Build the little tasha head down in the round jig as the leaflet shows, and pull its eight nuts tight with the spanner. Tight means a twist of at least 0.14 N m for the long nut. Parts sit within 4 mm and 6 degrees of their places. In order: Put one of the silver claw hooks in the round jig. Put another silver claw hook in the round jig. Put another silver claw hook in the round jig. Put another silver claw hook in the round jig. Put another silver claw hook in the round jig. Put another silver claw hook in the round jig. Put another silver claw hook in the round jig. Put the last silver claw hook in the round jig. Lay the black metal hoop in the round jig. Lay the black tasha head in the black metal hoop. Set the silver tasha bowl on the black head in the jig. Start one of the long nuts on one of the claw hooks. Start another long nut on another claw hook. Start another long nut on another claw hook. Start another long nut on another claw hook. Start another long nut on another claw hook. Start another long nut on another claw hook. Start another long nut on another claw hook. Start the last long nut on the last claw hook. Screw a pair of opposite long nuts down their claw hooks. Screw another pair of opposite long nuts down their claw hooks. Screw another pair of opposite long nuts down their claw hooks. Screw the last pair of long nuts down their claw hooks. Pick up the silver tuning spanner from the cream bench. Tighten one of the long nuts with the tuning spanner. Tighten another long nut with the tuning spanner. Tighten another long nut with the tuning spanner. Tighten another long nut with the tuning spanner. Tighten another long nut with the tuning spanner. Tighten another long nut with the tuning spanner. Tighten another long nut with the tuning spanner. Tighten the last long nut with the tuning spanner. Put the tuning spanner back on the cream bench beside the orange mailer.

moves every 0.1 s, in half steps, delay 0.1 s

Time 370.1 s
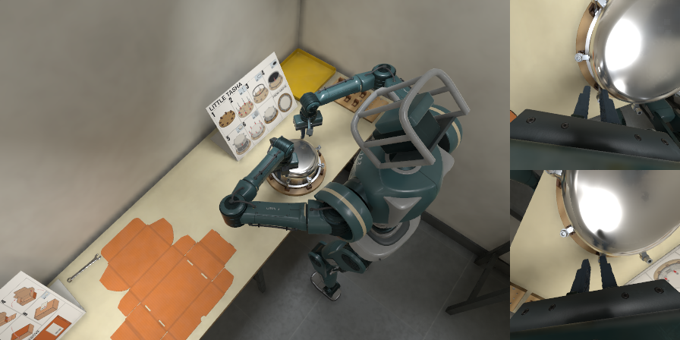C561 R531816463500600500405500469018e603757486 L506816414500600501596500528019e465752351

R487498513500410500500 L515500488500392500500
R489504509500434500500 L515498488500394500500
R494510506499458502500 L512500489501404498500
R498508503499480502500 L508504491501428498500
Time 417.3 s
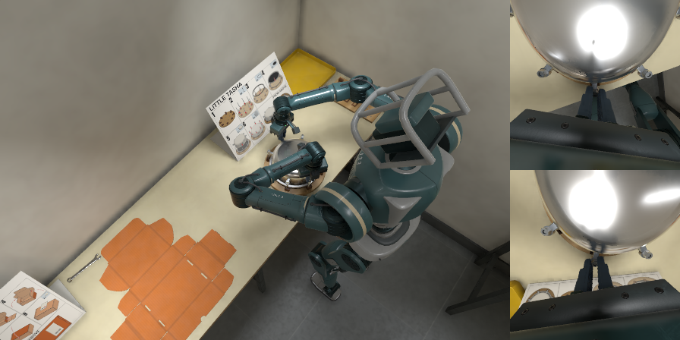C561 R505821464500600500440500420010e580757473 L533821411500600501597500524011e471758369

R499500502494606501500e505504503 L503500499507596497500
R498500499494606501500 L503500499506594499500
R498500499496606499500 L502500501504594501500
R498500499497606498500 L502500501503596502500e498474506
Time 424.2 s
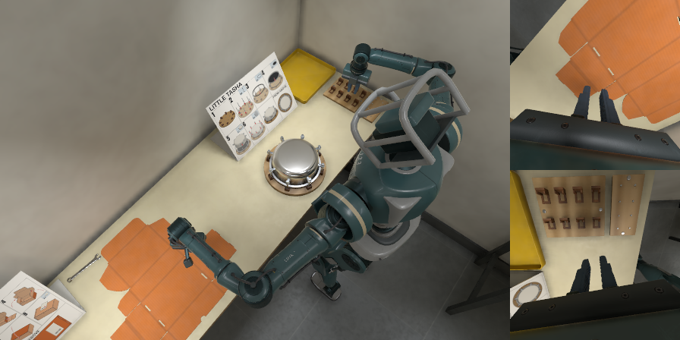C561 R585806513500600500587500451018e656756486 L423806337500600500400500504019e482743290

B496506496
B495508495
B494510493
B493512492
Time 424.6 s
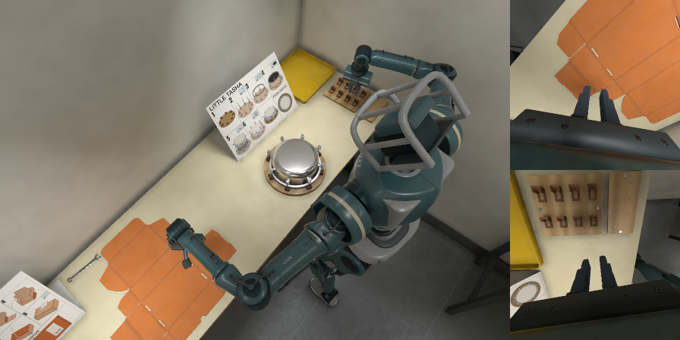C561 R586806510500600500587500450018e656756482 L422806336500600500400500505019e480743288

B492513491
B490515490
B489517488
B489519487
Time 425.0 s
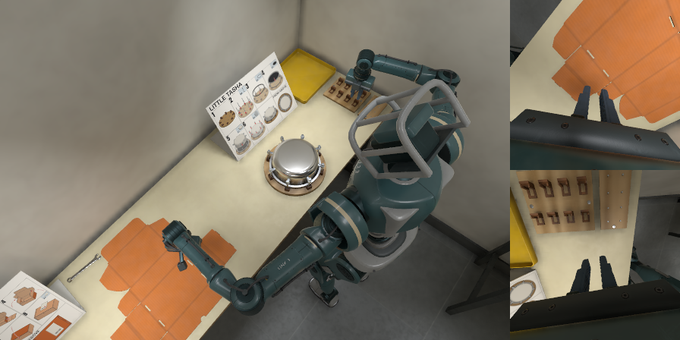C561 R588806504500600500585500448018e657756474 L419806334500600500400500508019e476743285

B488521486
B486522486
B485524484
B484526483
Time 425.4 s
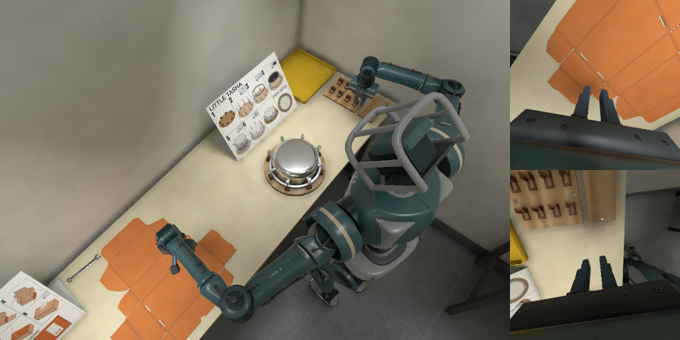C561 R590806494500600500583500444018e658756461 L414806332500600500401500512019e469743280

B484527482
B483529481
B482530480
B481531479
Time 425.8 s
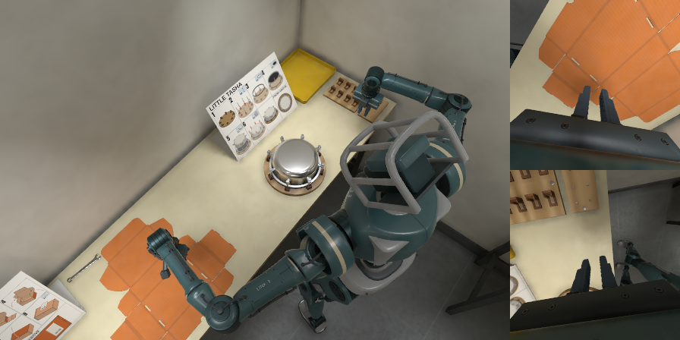C561 R593806480500600500580500440018e659756443 L408806328500600500402500517019e460743273

B480532478
B479533478
B479535477
B478536476
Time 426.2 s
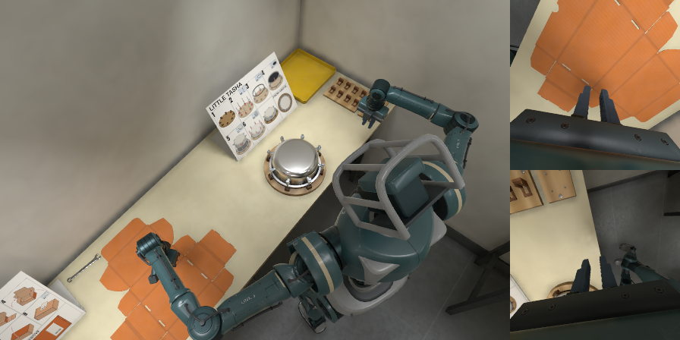C561 R595806464500600500575500434018e658756423 L401806325500600500403500524019e448743267

B478537476
B478538475
B477538474
B476539474
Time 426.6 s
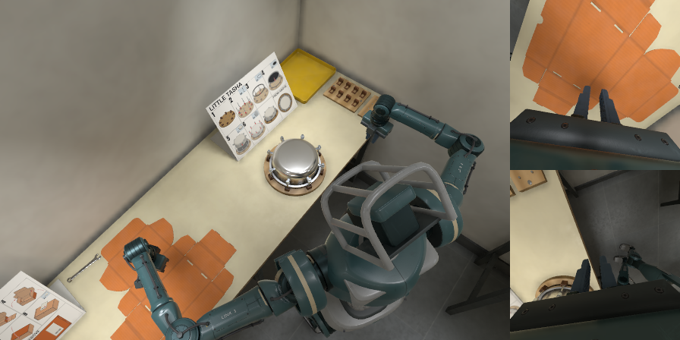C561 R596806446500600500570500429018e656756400 L391806321500600500405500531019e435743260

B477539474
B476540473
B476540473
B476540474
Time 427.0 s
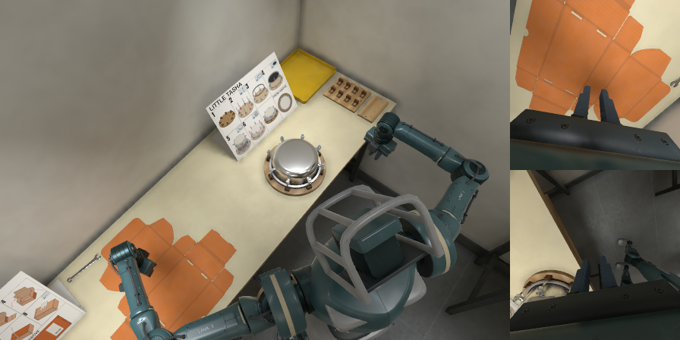C561 R595806426500600500564500423018e652756375 L382806319500600500408500539019e420743254

B476540474
B476540473
B476541473
B476541473
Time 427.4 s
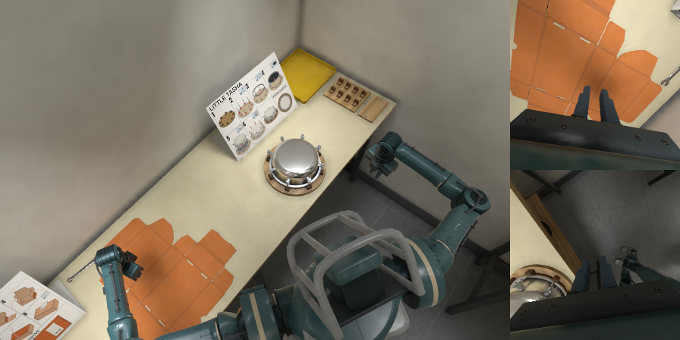C561 R593806406500600500558500418018e645756351 L371806317500600500411500546019e404743249

B476540473
B476539474
B476539474
B477538475
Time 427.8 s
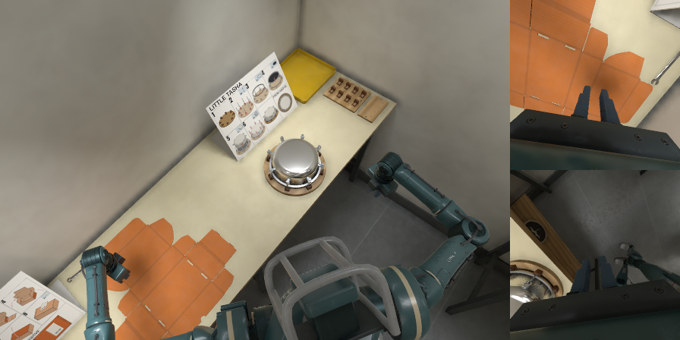C561 R589806386500600500551500414018e636756327 L361806316500600500416500554019e388743245

B477538475
B477538475
B478537475
B479535476
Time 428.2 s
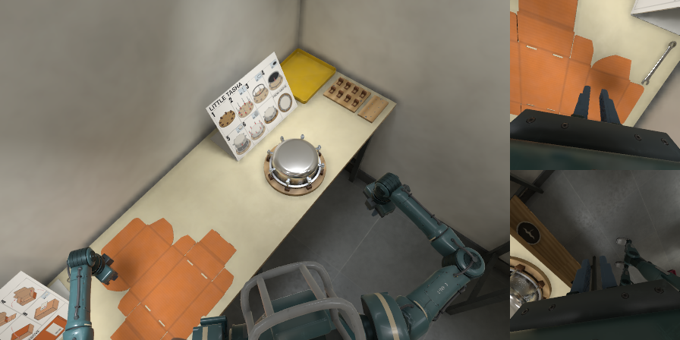C561 R584806367500600500544500410018e626756305 L351806315500600500420500560019e372743243

B480534477
B480533478
B480532479
B481531480
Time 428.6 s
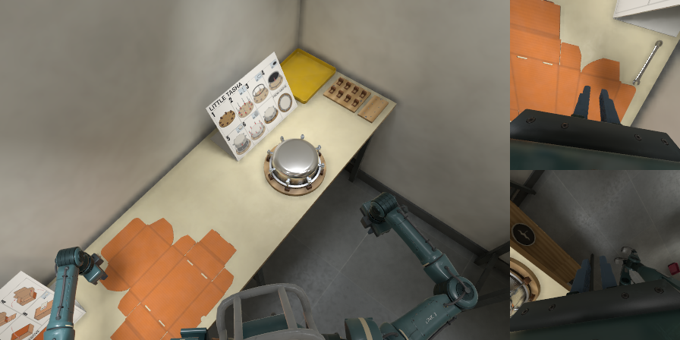C561 R578806351500600500537500407018e616756286 L342806316500600500425500566019e358743242

B482530480
B483528481
B484526483
B485525484
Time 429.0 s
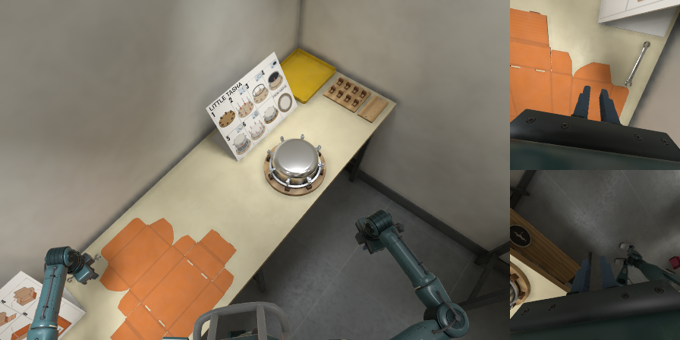C561 R572806337500600500531500405018e606756270 L334806317500600500429500570019e345743242

B486523484
B487522485
B488520487
B489518488
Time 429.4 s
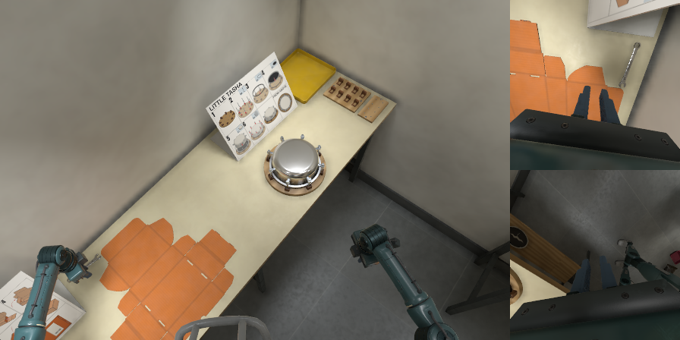C561 R567806327500600500527500404018e597756257 L328806318500600500432500574019e336743243

B489516489
B491515490
B492513491
B493511493
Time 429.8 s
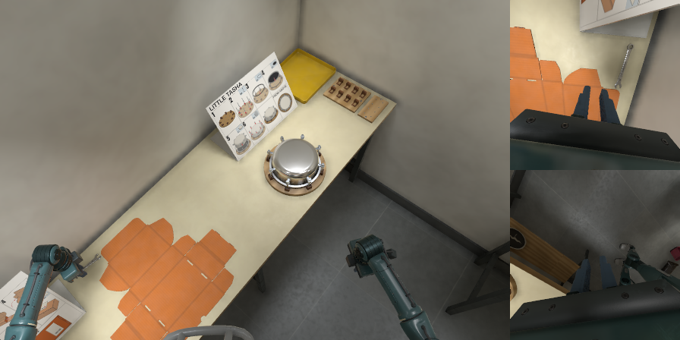C561 R563806319500600500523500403018e590756249 L323806319500600500435500576019e329743244

B494508494
B496506495
B497505497
B498503498
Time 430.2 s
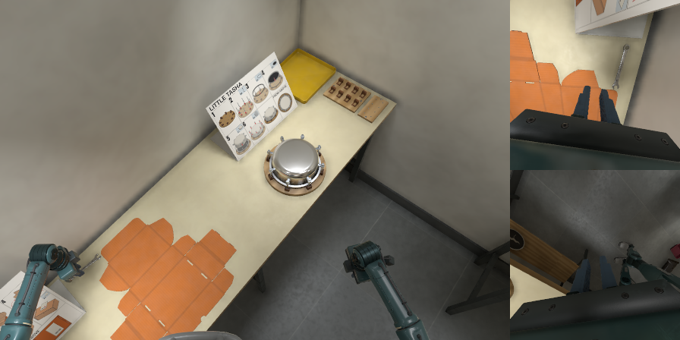C561 R560806315500600500521500402018e587756244 L321806319500600500436500577019e325743244

hold
hold
hold
hold
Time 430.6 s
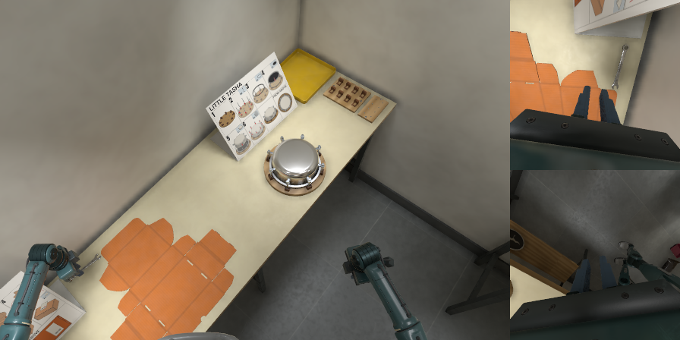C561 R560806315500600500521500402018e586756244 L321806319500600500437500577019e324743244

hold
hold
L499502502500500500503
L488514511500498500500
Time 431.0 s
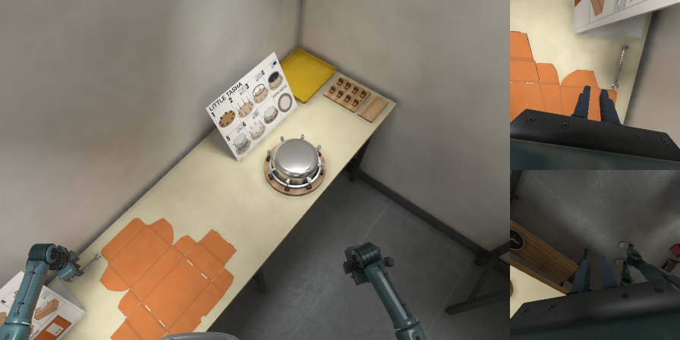C561 R560806315500600500521500402018e586756244 L321806319500600500437500577019e324743244

L476530522500496500505
L461552537500494500500
L453568546500492500500
L457572543500494500500
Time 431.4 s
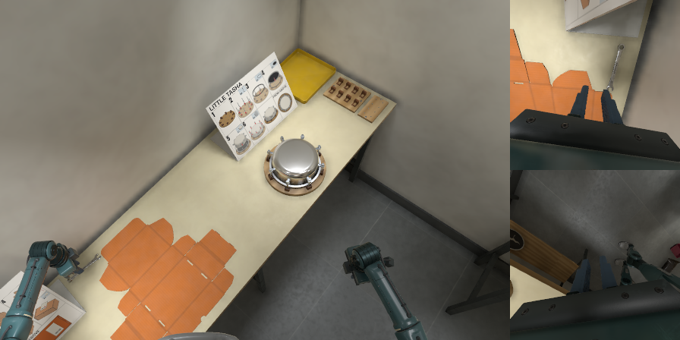C561 R560806315500600500521500402018e586756244 L316812324501600500434500576025e326742251

L466572533502496501503
L476570522502496501500
L484566513
L492552509
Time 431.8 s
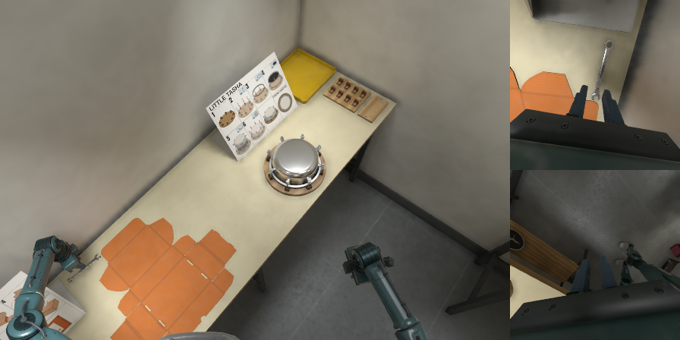C561 R560806315500600500521500402018e586756244 L308829332501600500431501573028e331744267

L494534506
L496516502
hold
hold
